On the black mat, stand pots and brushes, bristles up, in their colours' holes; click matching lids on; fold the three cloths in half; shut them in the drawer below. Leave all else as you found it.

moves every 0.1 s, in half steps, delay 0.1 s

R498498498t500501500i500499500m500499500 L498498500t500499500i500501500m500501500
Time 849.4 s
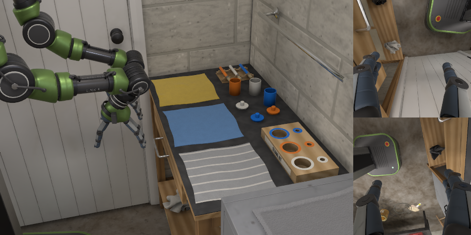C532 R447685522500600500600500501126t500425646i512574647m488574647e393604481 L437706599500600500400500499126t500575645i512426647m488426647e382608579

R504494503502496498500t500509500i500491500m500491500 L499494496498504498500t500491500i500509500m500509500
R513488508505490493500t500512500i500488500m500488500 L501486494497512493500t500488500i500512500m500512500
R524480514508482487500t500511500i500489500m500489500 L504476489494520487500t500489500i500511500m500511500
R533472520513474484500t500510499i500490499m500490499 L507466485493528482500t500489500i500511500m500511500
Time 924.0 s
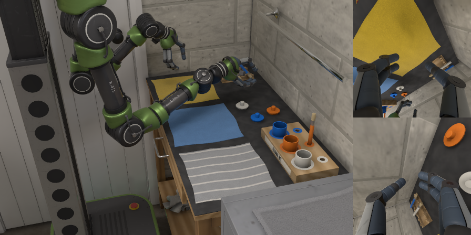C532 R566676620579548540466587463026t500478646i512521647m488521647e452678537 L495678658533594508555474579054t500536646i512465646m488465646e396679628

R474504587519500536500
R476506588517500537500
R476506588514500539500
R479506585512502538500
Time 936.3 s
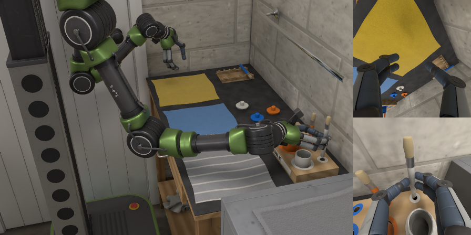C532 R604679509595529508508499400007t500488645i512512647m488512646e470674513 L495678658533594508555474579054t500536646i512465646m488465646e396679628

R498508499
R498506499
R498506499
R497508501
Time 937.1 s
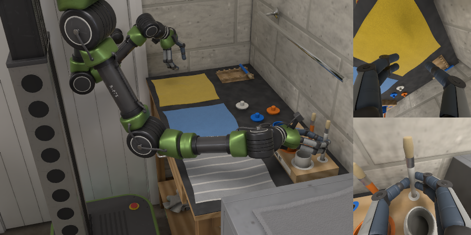C532 R604682509595530508508499400007t500488645i512512647m488512646e470674513 L495678658533594508555474579054t500536646i512465646m488465646e396679628

R497512501
R497512501
R498512499
R498512499
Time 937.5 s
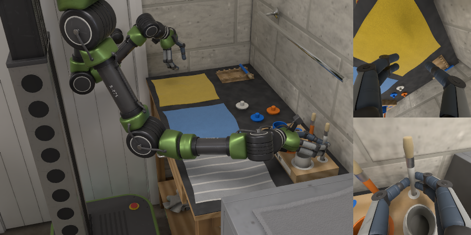C532 R604685509595530508508499400007t500488645i512512647m488512646e470674513 L495678658533594508555474579054t500536646i512465646m488465646e396679628

R498512499
R499512502
R499512502
R497508501
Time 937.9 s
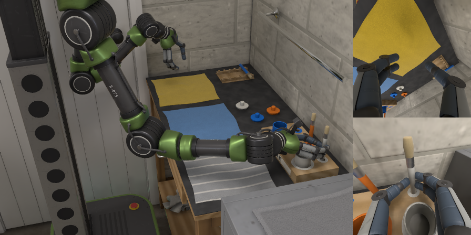C532 R604687509595530508508499400007t500488645i512512647m488512646e470674513 L495678658533594508555474579054t500536646i512465646m488465646e396679628

hold
hold
hold
Rt500507498i500492497m500493498
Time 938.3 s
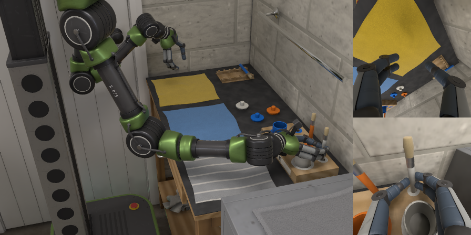C532 R604688509595530508508499400007t500488645i512512647m488512646e470674513 L495678658533594508555474579054t500536646i512465646m488465646e396679628

Rt500502499i500497499m500498499
Rt500499500i500501500m500501500
Rt500498500i500502500m500502500
Rt500497500i500504500m500503500
Rt500496500i500504500m500504500
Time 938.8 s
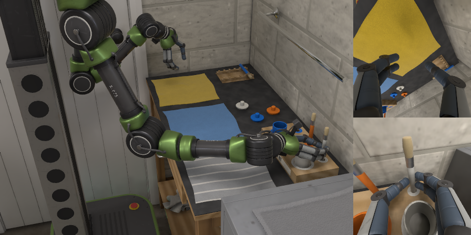C532 R604688509595530508508499400010t500486646i512514647m488513647e470674513 L495678658533594508555474579054t500536646i512465646m488465646e396679628

Rt500492500i500508500m500508500
hold
hold
Ri500502500
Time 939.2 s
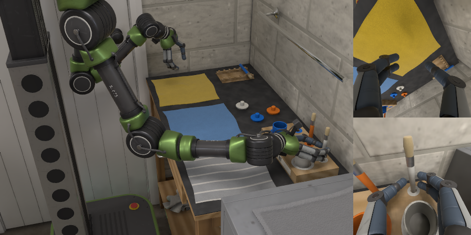C532 R604688509595530508508499400025t500478646i512521647m488520647e470674513 L495678658533594508555474579054t500536646i512465646m488465646e396679628

hold
Rm500501500
hold
hold
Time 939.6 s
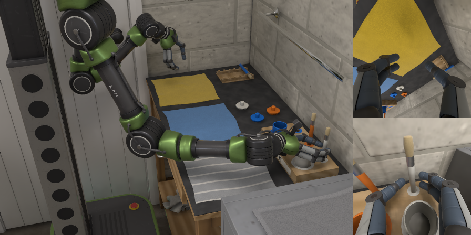C532 R604688509595530508508499400028t500477646i512522647m488522647e470674513 L495678658533594508555474579054t500536646i512465646m488465646e396679628

hold
hold
hold
hold
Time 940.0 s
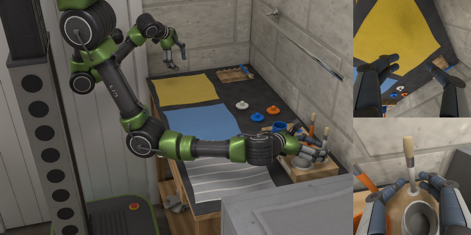C532 R604688509595530508508499400028t500477646i512522647m488522647e470674513 L495678658533594508555474579054t500536646i512465646m488465646e396679628

R483484499t500501500i500499500m500499500
R463468500
R442448504503502499500
R430436516508502497500
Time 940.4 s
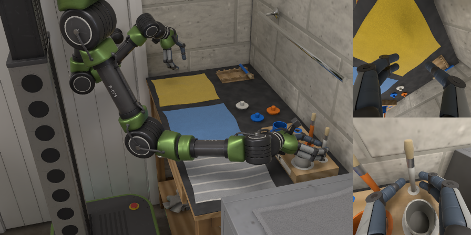C532 R600685509595530507508499400026t500478646i512521647m488521647e465675514 L495678658533594508555474579054t500536646i512465646m488465646e396679628

R430440542516504492500
R437452571526504489500
R448466593535504489500
R456474605539504490500
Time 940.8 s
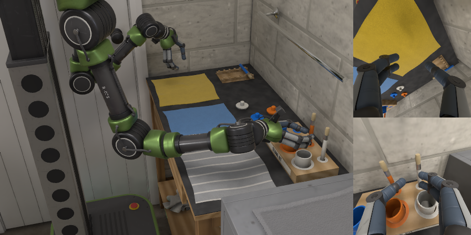C532 R590676515596526508506507400026t500478646i512521647m488521647e456678517 L495678658533594508555474579054t500536646i512465646m488465646e396679628

R461480607540502493500
R465482609541500496500
R469484609539498499500
R472488608540496502500
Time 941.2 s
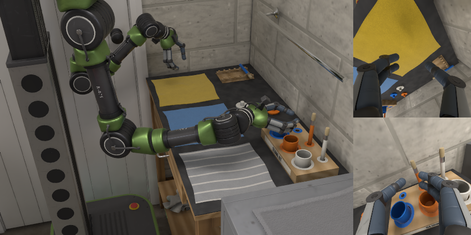C532 R583672535597520512505532405026t500478646i512521647m488521647e444680523 L495678658533594508555474579054t500536646i512465646m488465646e396679628

R474488608539494506500
R476492609538494507500
R478494608537494509500
R479500606537494511500
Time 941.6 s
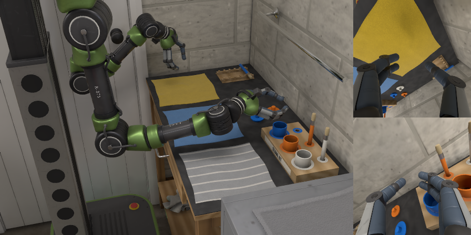C532 R579670554596520519506553415026t500478646i512521647m488521647e441680524 L495678658533594508555474579054t500536646i512465646m488465646e396679628

R479504606537494516500
R482506605536494517500
R484506606535494519500
R484506606533494520500
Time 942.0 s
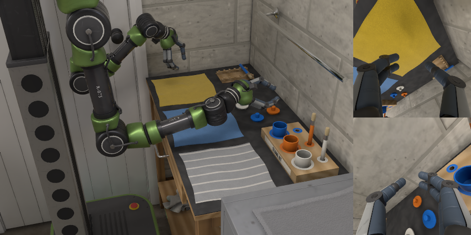C532 R576671570594523526503568427026t500478646i512521647m488521647e441680524 L495678658533594508555474579054t500536646i512465646m488465646e396679628

R484506606532494522500
R482504605531494524500
R482504605530494526500
R482504605530494528500
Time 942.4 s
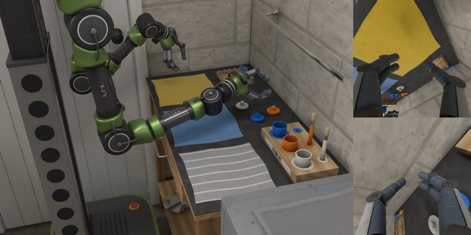C532 R574672589590529533495581442026t500478646i512521647m488521647e444680526 L495678658533594508555474579054t500536646i512465646m488465646e396679628

R484506606527496529500
R484506604527496529500
R484506604524498530500
R485504602524498530500
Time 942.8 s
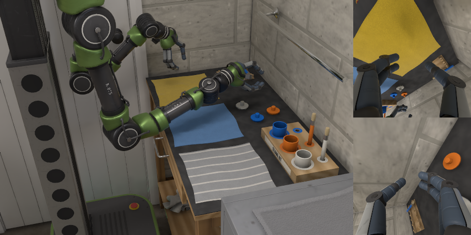C532 R571674607583537541482588456026t500478646i512521647m488521647e449679531 L495678658533594508555474579054t500536646i512465646m488465646e396679628

R482506603523498533500
R482506603520498535500
R482506603518498536500
R485506602518498536500
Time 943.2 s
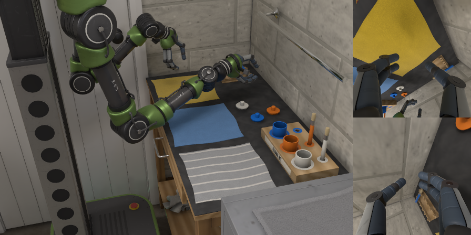C532 R569675625575546548466588468026t500478646i512521647m488521647e455677538 L495678658533594508555474579054t500536646i512465646m488465646e396679628

R486506600515500537500
R488506599514502539500
R491508598510502539500
R497508594508502538500
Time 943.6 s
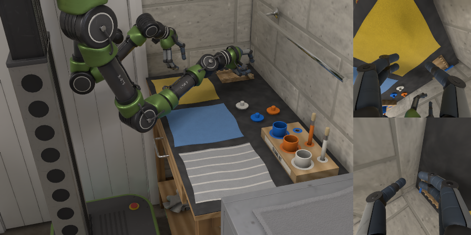C532 R566676642564556553447582476026t500478646i512521647m488521647e461674548 L495678658533594508555474579054t500536646i512465646m488465646e396679628

R503510590505504539500
R507510587503504540500
R511508583499506539500
R510508578496506540500
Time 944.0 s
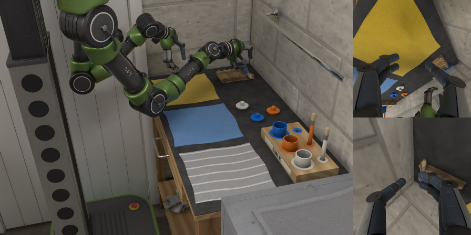C532 R567679661548569554427566480026t500478646i512521647m488521647e472663564 L495678658533594508555474579054t500536646i512465646m488465646e396679628

R511508572493506538500
R510506565489506537500
R508504553483506534500
R506502542480506533500
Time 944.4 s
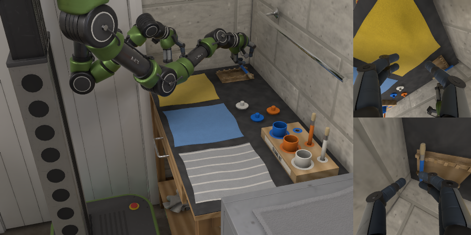C532 R568681673533581549414547481026t500478646i512521647m488521647e481649578 L495678659533594508555474579054t500536646i512465646m488465646e396679628

R505500530479504530500
R503498523480504526500
R503498519484504522500
R502498512489502517500
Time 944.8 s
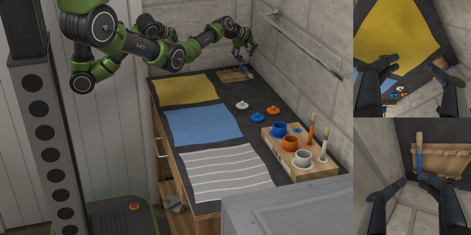C532 R569682679520591537407529479026t500478646i512521647m488521647e488632588 L495678659533594508555474579054t500536646i512465646m488465646e396679628

R500496504
R498496499496500505500
hold
hold
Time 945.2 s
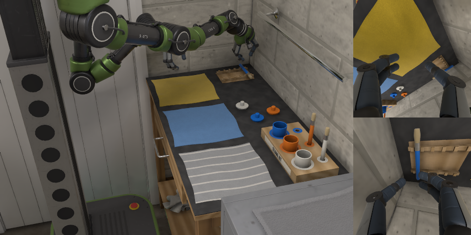C532 R570683680515593534405523478026t500478646i512521647m488521647e491625590 L495678659533594508555474579054t500536646i512465646m488465646e396679628

hold
hold
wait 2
R499496493
hold
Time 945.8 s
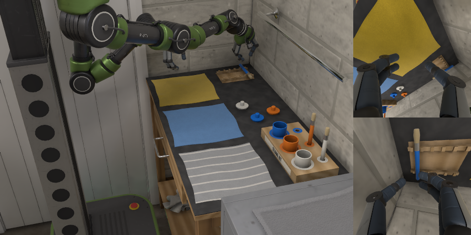C532 R569682680514593533405522478026t500478646i512521647m488521647e491624591 L495678659533594508555474579054t500536646i512465646m488465646e396679628

hold
hold
hold
R497502497 L499502497
R497516497e502514501 L499516497e502518501
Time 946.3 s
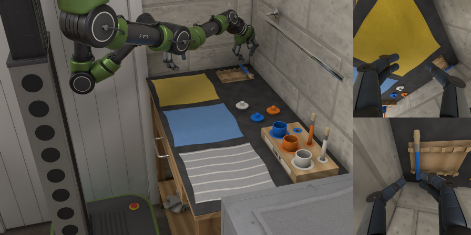C532 R570682680514593533405522478026t500478646i512521647m488521647e491625590 L495678659533594508555474579054t500536646i512465646m488465646e396679628

R497534497e502532501 L499534497e502536501
R499552497e502544501 L499552497e500550500
R499560497e503546503 L498560499e496554498
R499560497e503546503 L498562499e494554498
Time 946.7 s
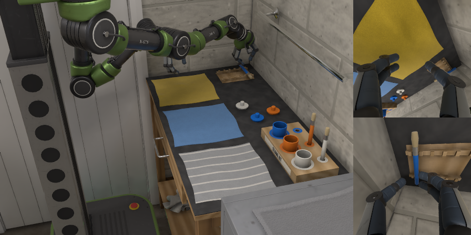C532 R569689680514593533405522478026t500478646i512521647m488521647e491629590 L495684658533594508556474579054t500536646i512465646m488465646e396683628

R499554497e502550501 L497558497e498554499
R499542497e500556500 L497546497e506556500
R497526497e500546500 L499528497e513546501
hold
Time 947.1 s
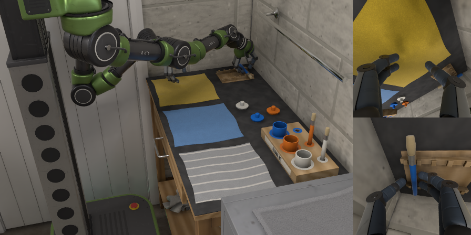C532 R570698680514593533405522478026t500478646i512521647m488521647e491638591 L495694658533594508555474579054t500536646i512465646m488465646e395693628

hold
hold
R495500496t500502500i500498500m500498500
R494502498t500506500i500494500m500495500
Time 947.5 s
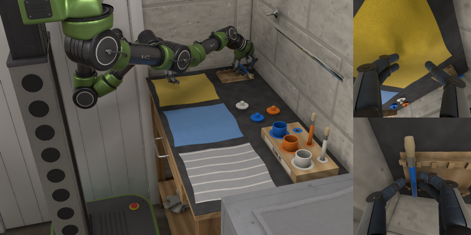C532 R569699680514593533405522478025t500478646i512521647m488521647e491642590 L495695658533594508555474579054t500536646i512465646m488465646e396696628

Rm500495500
Rt500506500i500494500m500495500
Rt500506500i500494500m500495500
Rt500506500i500494500m500495500
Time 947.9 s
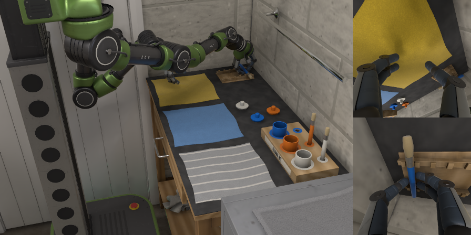C532 R569700680514593533405522478014t500485646i512515647m488516647e490643590 L495695659533594508555474579054t500536646i512465646m488465646e396696628

Rt500506500i500494500m500495500
Rt500500499i500499499m500494499
Rt500505498i500495498m500497499
Rt500509495i500492496m500495497
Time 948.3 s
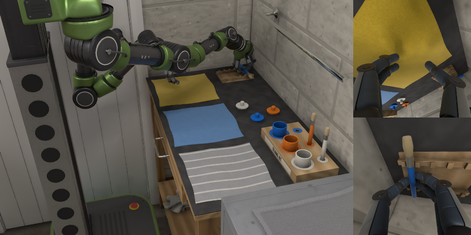C532 R569700680514593533405522478009t500486646i512513648m488512647e490643590 L495695658533594508555474579054t500536646i512465646m488465646e396696628

Rt500514494i500490496m500493497
Rt500512495
Rm500492497
hold
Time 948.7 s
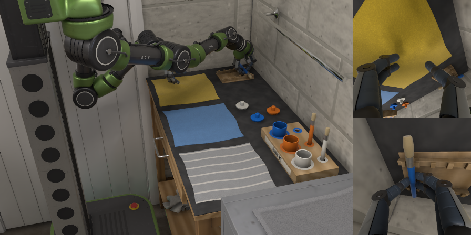C532 R569700680514593533405522478007t500488645i512513647m488513647e490643590 L495695659533594508555474579054t500536646i512465646m488465646e396696628

hold
R496478494
R495456491501500498500
R492440484506500492500
R489440476511500485500
R487456469516498477500
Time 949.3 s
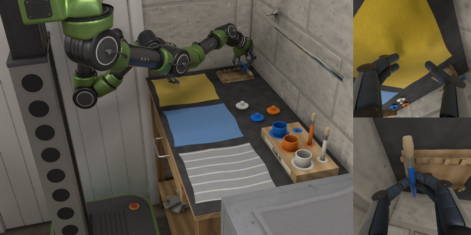C532 R569693679517592535406525479007t500488645i512513647m488513647e488651587 L495695659533594508555474579054t500536646i512465646m488465646e396696628

R491470466519498471500
R493480460517498466500
R493482454516498463500
R493480449514496462500
